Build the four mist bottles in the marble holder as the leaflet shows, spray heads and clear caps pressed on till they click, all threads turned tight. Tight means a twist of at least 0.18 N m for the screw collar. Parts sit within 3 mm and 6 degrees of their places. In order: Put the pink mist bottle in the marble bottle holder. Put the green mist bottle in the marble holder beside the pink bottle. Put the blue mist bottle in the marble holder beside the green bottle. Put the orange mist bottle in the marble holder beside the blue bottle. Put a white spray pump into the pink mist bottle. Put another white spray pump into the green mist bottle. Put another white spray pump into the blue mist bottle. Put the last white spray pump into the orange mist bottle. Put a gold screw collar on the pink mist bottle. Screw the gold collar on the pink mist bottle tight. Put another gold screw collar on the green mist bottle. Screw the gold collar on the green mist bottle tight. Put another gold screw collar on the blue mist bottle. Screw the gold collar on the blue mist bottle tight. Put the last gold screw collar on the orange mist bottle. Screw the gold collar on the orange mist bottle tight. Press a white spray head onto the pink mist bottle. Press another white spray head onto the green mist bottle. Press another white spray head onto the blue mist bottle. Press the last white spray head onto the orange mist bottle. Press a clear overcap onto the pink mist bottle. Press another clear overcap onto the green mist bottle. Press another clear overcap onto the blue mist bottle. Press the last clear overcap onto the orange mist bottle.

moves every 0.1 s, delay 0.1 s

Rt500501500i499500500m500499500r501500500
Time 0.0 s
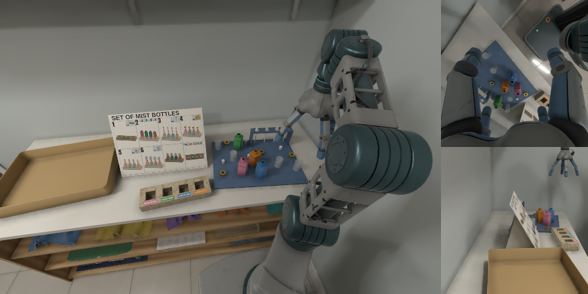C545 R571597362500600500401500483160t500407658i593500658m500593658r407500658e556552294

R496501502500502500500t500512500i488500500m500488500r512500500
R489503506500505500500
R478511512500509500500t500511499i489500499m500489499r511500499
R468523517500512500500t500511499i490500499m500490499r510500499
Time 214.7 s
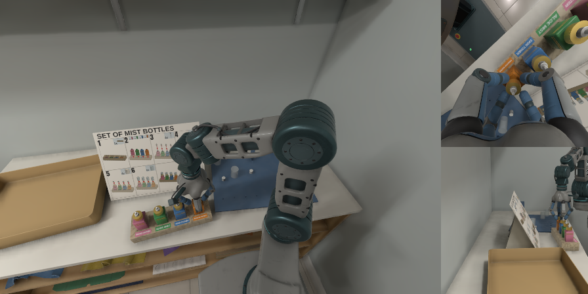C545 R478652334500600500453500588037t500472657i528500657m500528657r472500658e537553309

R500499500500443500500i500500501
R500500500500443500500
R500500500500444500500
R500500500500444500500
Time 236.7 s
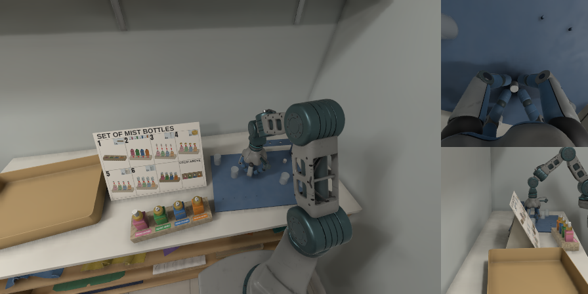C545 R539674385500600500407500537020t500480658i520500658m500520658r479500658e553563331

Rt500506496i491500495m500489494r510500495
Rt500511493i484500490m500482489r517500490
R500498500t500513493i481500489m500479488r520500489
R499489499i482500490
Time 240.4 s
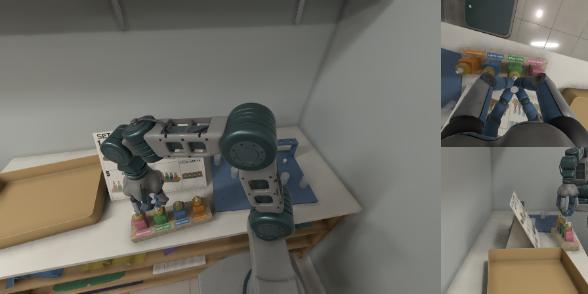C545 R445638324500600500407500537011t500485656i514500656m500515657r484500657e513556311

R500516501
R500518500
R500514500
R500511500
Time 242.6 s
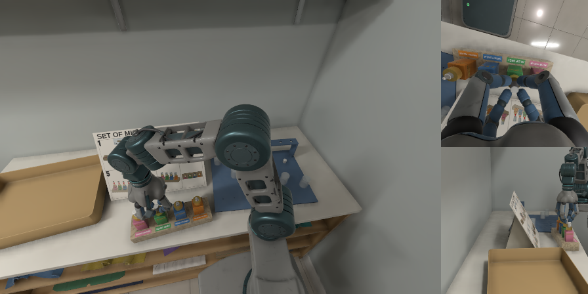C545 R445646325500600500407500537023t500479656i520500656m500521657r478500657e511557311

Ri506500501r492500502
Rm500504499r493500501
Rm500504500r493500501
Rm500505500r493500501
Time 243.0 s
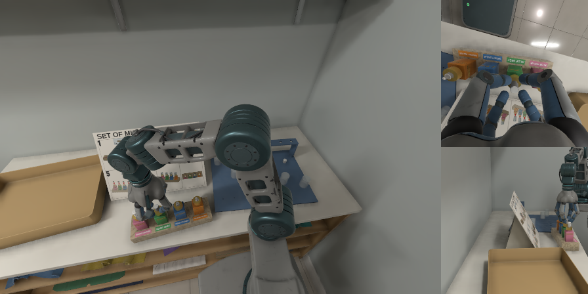C545 R445646325500600500407500537028t500478657i526500657m500526656r468500659e511557311

Rm500506501r493500501
Rm500506501r493500501
R500498500r493500500
R500487500500502500500r494500500
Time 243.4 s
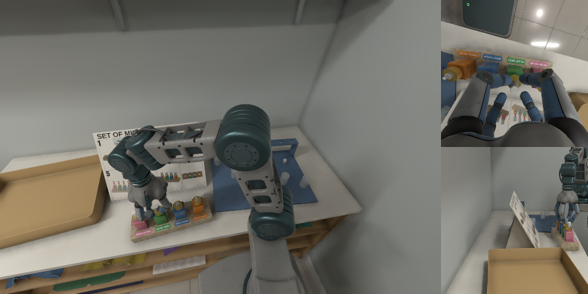C545 R445646325500600500407500537034t500478657i526500657m500532657r460500660e511557311

R502477502501505500500m500501500r494500500
R512478512501513499500r493500500
R524486524501521499500r493500500
R533498534501523500500r493500500
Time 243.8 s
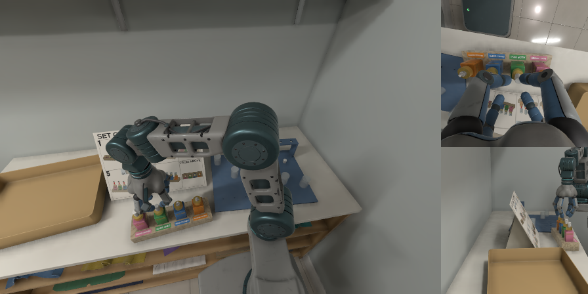C545 R450638330501600501415500553035t500478657i526500657m500533657r452500660e517555311

R537507538501523500500r493500500
R540512541501524499500r493500499
R543514543501525500500r494500499
R545514545502526500500r494500499
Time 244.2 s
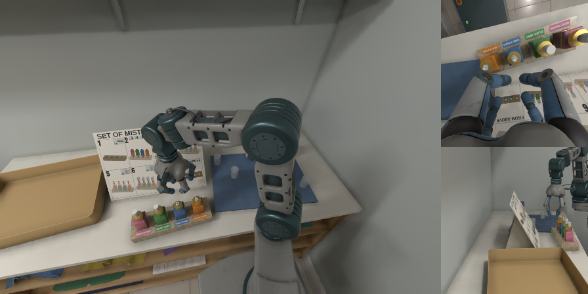C545 R467642347501600502439499579035t500478657i526500657m500533657r444500660e527554314

R546514546502527500500r493500499
R546515547502527500500r493500499
R547515547502527500500r493500499
R547514547502528500500r493500499e513506516
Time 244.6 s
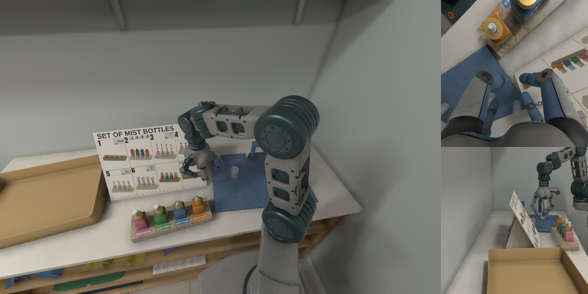C545 R487649366502600503475497597035t500478657i526500657m500533657r436500659e533555318

R546514547502528500500r493500499e512508518
R546515547503527501500e511508520
R545514546503526501500e510509521
R543513543503525501500
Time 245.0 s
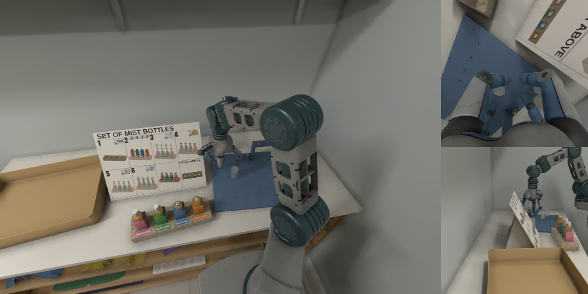C545 R507655386503600505516495599035t500478657i526500657m500533657r430500658e538559327

R540513540502523501500
R537512539502522500500
R536511537503521500500
R530509531503518500500
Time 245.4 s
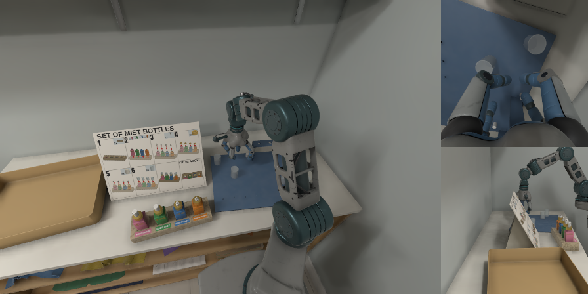C545 R524660402504600506547493588035t500478657i526500657m500533657r430500658e541564337

R524507524502514501500
R515505516501509501500
R510503510501506500500
R505501506
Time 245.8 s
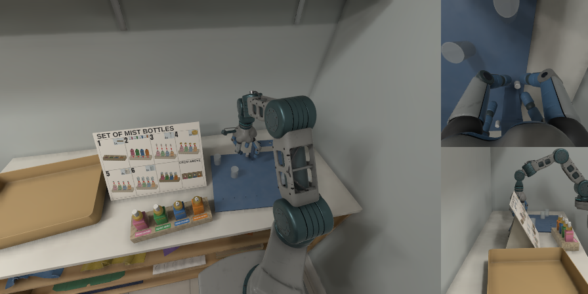C545 R531662410504600506560493580035t500478657i526500657m500533657r430500658e543566341

R503501504501502500500
hold
hold
hold
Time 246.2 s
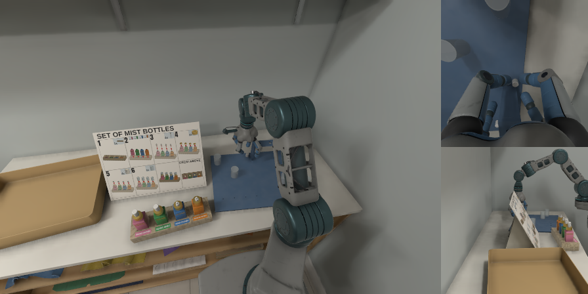C545 R532662411504600507562492578035t500478657i526500657m500533657r430500658e543567343

hold
hold
R505508500
R510517501500501500500
R511521502500502500500
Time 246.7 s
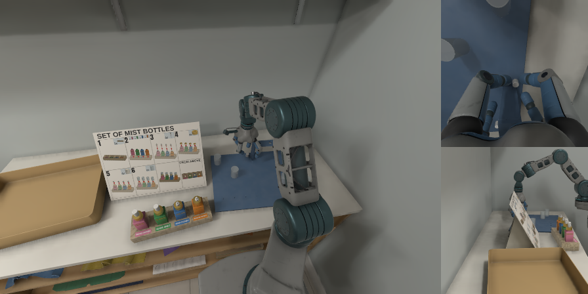C545 R534666411504600507562492578035t500478657i526500657m500533657r430500658e544568344

R507520501
R503516500
R501511500
R500506500
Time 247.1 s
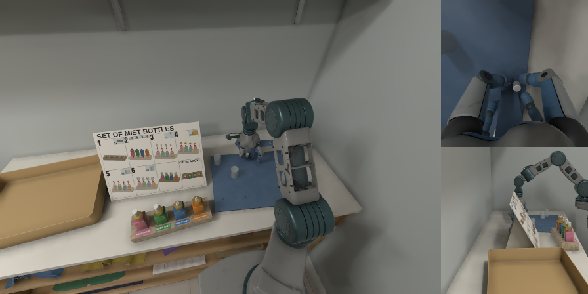C545 R536672412504600507563492577035t500478657i526500657m500533657r430500658e545570346

R500504500
hold
R500501500
hold
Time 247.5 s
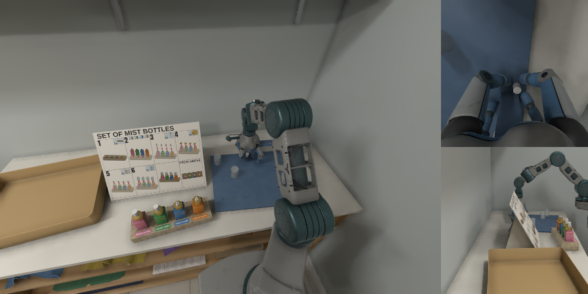C545 R536674412504600507563492577035t500479657i526500657m500533657r430500658e545571347

hold
Rt500504501m500497501
hold
Rt500504501
Rt500504500m500497500
Rt500504501m500496500
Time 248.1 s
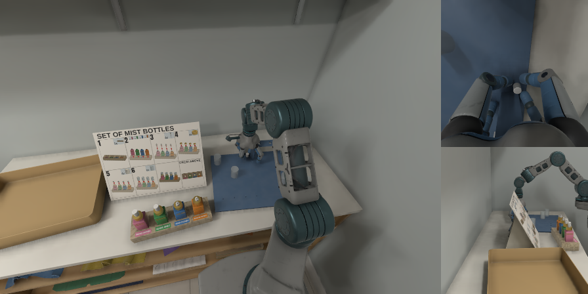C545 R536674412504600507563492577028t500483658i526500657m500530658r430500658e545571347

Rt500504500m500496499
Rt500504500m500496499
Rt500505499
Rt500507498m500498500
